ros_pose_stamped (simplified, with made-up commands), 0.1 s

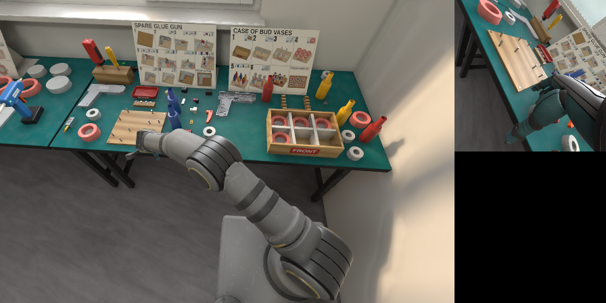R 443 484 79, 0 0 -100, 92 40 0, 61, tips 13 -11 103, 13 89 104, 5 37 62. Base. Head 4 57. Camera 9 165 770, 54 4 -84, 7 -100 0
pose: {position: {x: 0.4429, y: 0.4840, z: 0.0794}, orientation: {x: -0.548, y: -0.836, z: 0.000, w: 0.000}}
gripper: {position: 0.0609}
thumb: {thumb_x: 0.0129, thumb_y: -0.0106, thumb_z: 0.1032}
index: {index_x: 0.0128, index_y: 0.0889, index_z: 0.1038}
middle: {middle_x: 0.0054, middle_y: 0.0370, middle_z: 0.0623}
base: {forward: 0.0000, left: 0.0000, turn_left: 0.000}
head: {pan: 0.074, tilt: 1.001}

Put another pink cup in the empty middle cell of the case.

pose: {position: {x: 0.4423, y: 0.4832, z: 0.0801}, orientation: {x: -0.548, y: -0.836, z: 0.000, w: 0.000}}
gripper: {position: 0.0608}
thumb: {thumb_x: 0.0128, thumb_y: -0.0109, thumb_z: 0.1034}
index: {index_x: 0.0128, index_y: 0.0884, index_z: 0.1040}
middle: {middle_x: 0.0054, middle_y: 0.0370, middle_z: 0.0615}
base: {forward: 0.0021, left: 0.0085, turn_left: 0.000}
